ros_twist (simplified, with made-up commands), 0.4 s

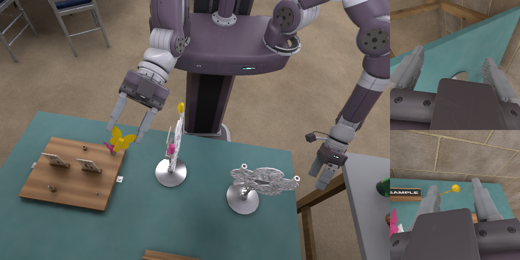R 465 -270 411, 84 -38 -39, -20 -88 43, 51. L 451 324 97, 59 -27 -76, 69 -32 65, 92. Base. Camera 725 -154 829, -54 7 -84, 2 100 6

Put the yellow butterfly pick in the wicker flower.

right_twist: {linear: {x: 0.037, y: 0.260, z: 0.094}, angular: {x: 0.15, y: -0.05, z: 0.10}}
right_gripper: {position: 0.049}
left_twist: {linear: {x: 0.000, y: 0.000, z: 0.000}, angular: {x: 0.00, y: 0.00, z: 0.00}}
left_gripper: {position: 0.092}
cmd_vel: {linear: {x: 0.000, y: 0.000}, angular: {z: 0.000}}
